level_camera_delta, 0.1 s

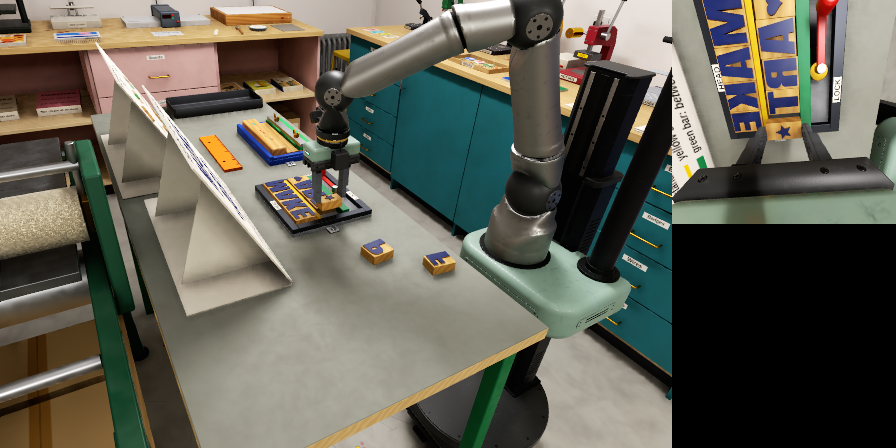R 10 487 877, 0 100 0, 87 0 49, 50. Base. Camera 556, 3 54 84, 100 -5 0

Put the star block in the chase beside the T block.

R501507500500500500492 B500500500
